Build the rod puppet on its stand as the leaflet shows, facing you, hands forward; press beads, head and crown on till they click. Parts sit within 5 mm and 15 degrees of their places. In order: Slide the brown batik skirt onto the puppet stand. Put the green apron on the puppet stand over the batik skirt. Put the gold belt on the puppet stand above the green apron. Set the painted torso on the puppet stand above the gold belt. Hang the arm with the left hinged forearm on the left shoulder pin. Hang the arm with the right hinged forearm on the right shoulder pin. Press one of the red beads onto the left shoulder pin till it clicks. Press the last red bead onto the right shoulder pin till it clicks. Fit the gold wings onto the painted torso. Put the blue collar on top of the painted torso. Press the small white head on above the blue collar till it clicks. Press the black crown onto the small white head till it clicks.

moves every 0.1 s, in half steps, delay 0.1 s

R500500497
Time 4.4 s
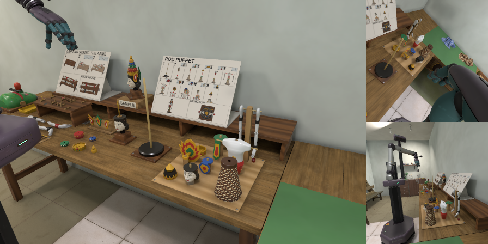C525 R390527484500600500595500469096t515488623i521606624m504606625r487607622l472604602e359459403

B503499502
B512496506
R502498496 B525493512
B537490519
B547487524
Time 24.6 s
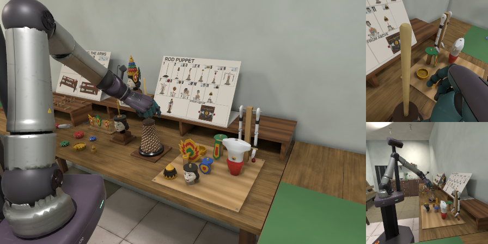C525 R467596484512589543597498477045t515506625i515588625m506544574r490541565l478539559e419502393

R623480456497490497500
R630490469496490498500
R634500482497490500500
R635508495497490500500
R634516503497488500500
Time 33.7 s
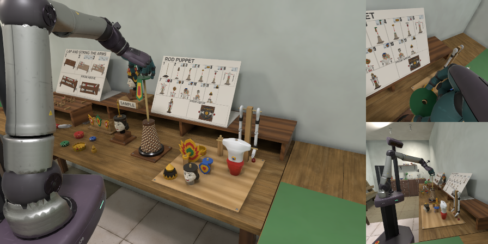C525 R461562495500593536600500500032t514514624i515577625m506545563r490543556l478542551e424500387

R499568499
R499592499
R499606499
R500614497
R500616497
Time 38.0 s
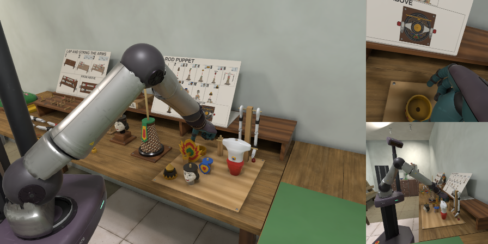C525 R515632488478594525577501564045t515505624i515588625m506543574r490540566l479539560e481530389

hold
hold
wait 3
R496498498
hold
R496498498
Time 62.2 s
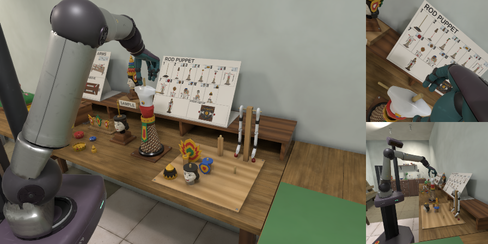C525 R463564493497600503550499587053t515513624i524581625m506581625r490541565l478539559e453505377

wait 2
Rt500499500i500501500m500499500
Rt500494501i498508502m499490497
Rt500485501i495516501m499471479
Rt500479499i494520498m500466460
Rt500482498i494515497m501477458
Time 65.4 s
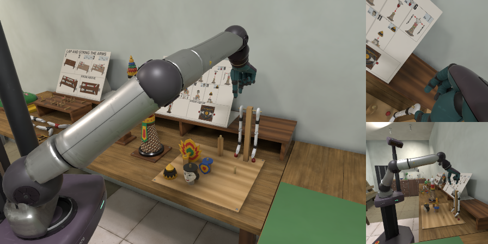C525 R553577475500600501549499587022t515521624i516573625m506543574r490540566l478539559e490537378

R504518496
hold
hold
hold
hold
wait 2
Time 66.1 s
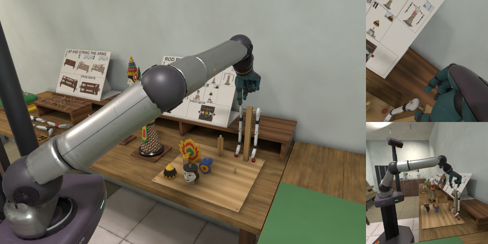C525 R555580475501600501549498587022t515521624i516573625m506543574r490540566l478539559e490538378

R496496498
hold
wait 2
R497512497
R497526497
R497538497
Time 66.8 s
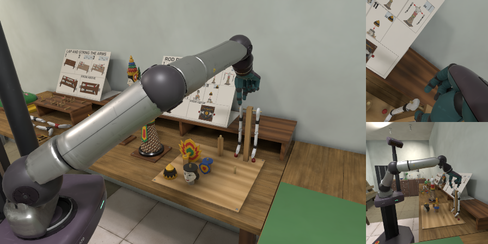C525 R555581475501600502549498587022t515521624i516573625m506543574r490540566l478539559e490538378

R499540499
R497532500
R497524500
R496512498
hold
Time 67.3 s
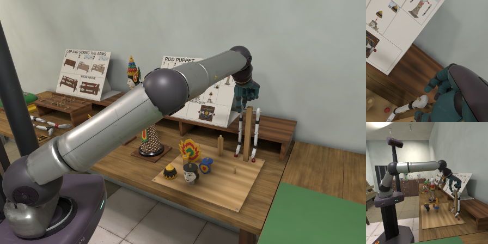C525 R555589475501600502549498587022t515521624i516573625m506543574r490540566l478539559e492540376

R497500497
Rt500504500i500495500
hold
Rt500504500i500495500
Rt499504500i499495500
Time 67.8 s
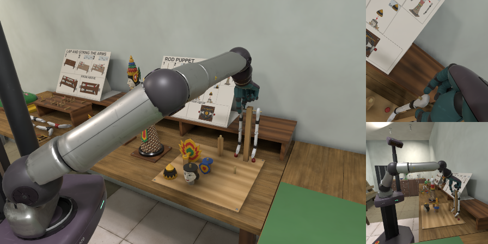C525 R555590475501600501549498587017t515524624i516569626m506543574r490540566l478539559e492540376

Ri499495500
Rt500504500i500495500
Rt500504500i500494500
Rt501503500i501495499
Rt501509498i502490497m500500498r500500498l501500498
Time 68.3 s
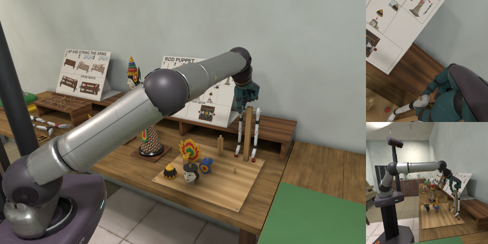C525 R555589475501600502549498587011t515528625i515564626m506543574r490540566l478539559e492540376

Rt502515495i503484494m500500497r500500497
Rt501517495i502483494m500500497r500500497l501500497
Rt501518495i502482494m500500497r500500497
Ri503482494m500500497r500500497l501500498
Rm500500497r500500497l500500498
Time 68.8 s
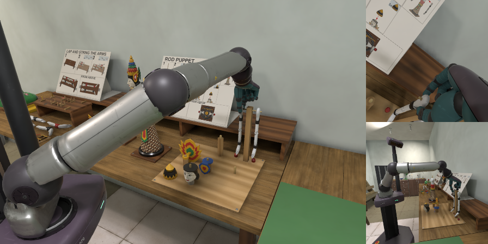C525 R555590475501600501549498587009t515529624i515562625m506544570r490540562l479539556e492540376

Rm500500497r500500497l500500498
hold
R494498500t502517495m500500497r500501497l500501498
R480496508
R464496517e494492503
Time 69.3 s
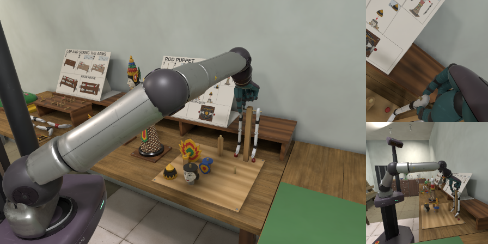C525 R554590475501600502550498587009t515529624i516563626m507544565r490541557l479540553e491539376

R450496525m500501498r499501499l500501499e491486505
R445492526499500499500e486480508
R451474521497500494500e476468506
R462452509496502487500r500502499l500501499e472460505
R472418493494502481500
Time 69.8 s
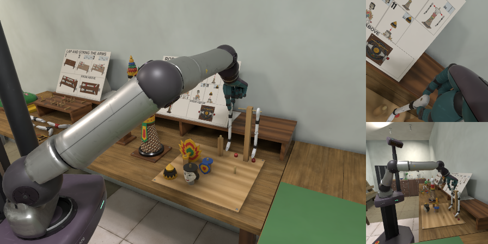C525 R544586480504600500550498587010t515529624i516563626m507545563r490542556l478541551e487533377

R475392485492504477500
R471374486491504476500
R463372493491504476500
R450380508491504478500
R436392522492504480500e447460528
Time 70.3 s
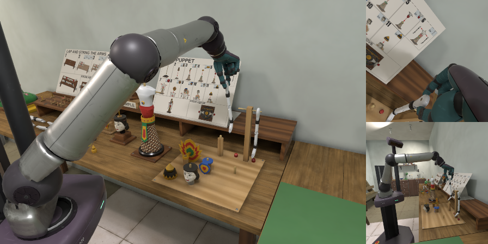C525 R538561478521597494552494585010t515529624i516563626m507545563r490543556l478542551e475520378

R415412541492502483500e451468538
R402430556493502484500
R392448566495502489500
R387460570496502490500
R386472571497502491500
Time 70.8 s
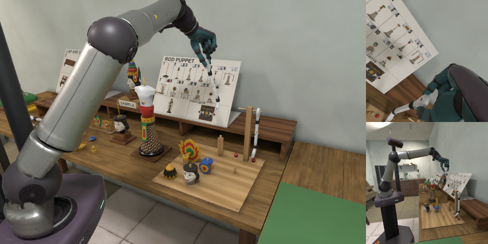C525 R520546489531594489552493585010t515529624i516563626m507545563r490543556l478542551e466514385

R384482572497502491500
R383490571e464508567
R383496571
R383504568
R382508564501500501500
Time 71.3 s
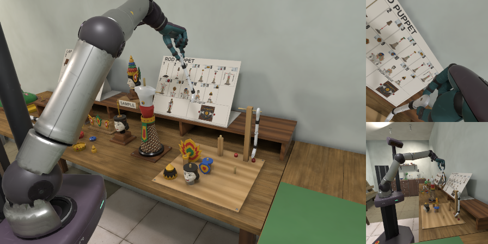C525 R495543505535593487553492584010t515529624i516563626m507545563r490543556l478542551e456514398

R381516560503500506500
R379522555503498509500
R379528550504498510500t503517495e467520550
R380536541505498511500e472518540
R380544530507498513500e478510526
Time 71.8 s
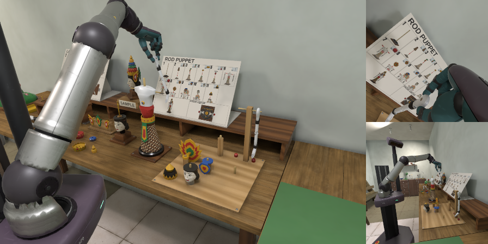C525 R468548518530595489553493585010t515529624i516562626m507545563r490543556l478542551e447518410

R382552517507498516500
R388562500508496520500
R394570484509496522500
R414574463509496522500
R434574450509496522500
